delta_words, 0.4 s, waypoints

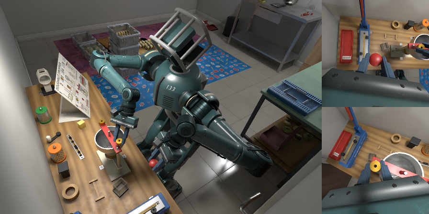R -124 738 559, -20 82 -54, -94 0 35, 29. L 30 684 417, -46 87 -18, -39 -1 92, 32. Base. Camera 1790, 6 68 73, 100 -8 0

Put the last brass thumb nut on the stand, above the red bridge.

R left 4 down 2 near 10 tipaway 0 close 29 L right 0 close 32
